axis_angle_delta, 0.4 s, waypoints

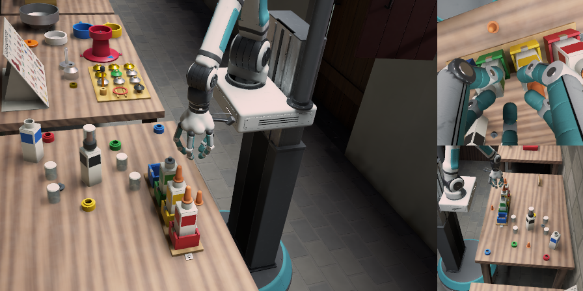R 318 247 252, 1 0 -100, 95 32 1, 37, tips 0 -27 147, 25 -8 147, 15 21 146, -16 22 146, -25 -8 147. Base. Camera 737 1358 1093, -34 -75 -56, -94 34 11

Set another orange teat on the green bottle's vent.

position: -4.7 -2.9 -5.4; rotation: 0.00 0.01 -1.00 16.3; gripper: 3.8; thumb: 0.0 -0.1 0.0; index: 0.1 0.0 0.0; middle: 0.0 0.0 0.0; ring: 0.0 0.0 0.0; little: 0.0 0.0 0.0
base: 0.0 0.0 0.0
